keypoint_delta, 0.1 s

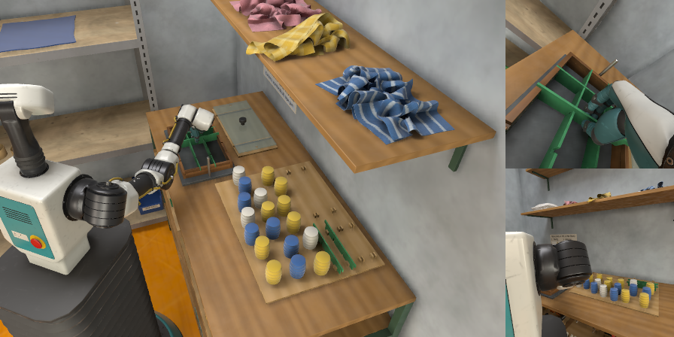R -245 1068 1434, -3 99 12, -35 -12 93, 0, tips 15 39 122, 23 52 125, 5 52 124, -9 40 60, -20 38 54. Base. Camera 1116, 0 65 76, 100 0 0

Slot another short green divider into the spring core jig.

R500507500t504530484i496483491m500485491r500500500l500500500 B500500500
